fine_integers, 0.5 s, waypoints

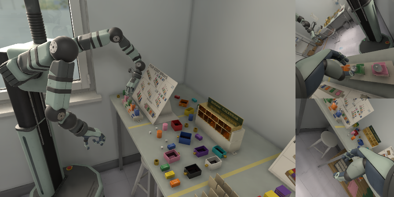R 383 -239 100, 0 -1 -100, 74 68 -1, 48, tips 13 9 105, 20 69 105, 6 70 105, -8 33 55. L 431 291 114, -7 6 -100, 36 93 3, 29, tips 13 -18 105, 20 -60 106, 5 -60 105, -8 -34 55. Base. Camera 710 -904 708, -11 88 -46, 99 14 2
38288,-23896,10044,-12654,-28750,105,4791,1288,881,10457,2038,6897,10541,580,6968,10550,-836,3349,5510,43099,29069,11382,-5537,-30106,-660,2888,1313,-1842,10479,1980,-6024,10551,498,-5955,10540,-817,-3369,5539,0,0,0

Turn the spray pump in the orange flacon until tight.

38375,-23896,10018,-12653,-28750,102,4836,1303,890,10459,2030,6841,10541,576,6983,10550,-836,3359,5485,44413,28774,11775,2656,-26806,-3986,2951,1280,-1763,10444,2024,-6052,10525,485,-5953,10528,-815,-3376,5500,13,-5,1
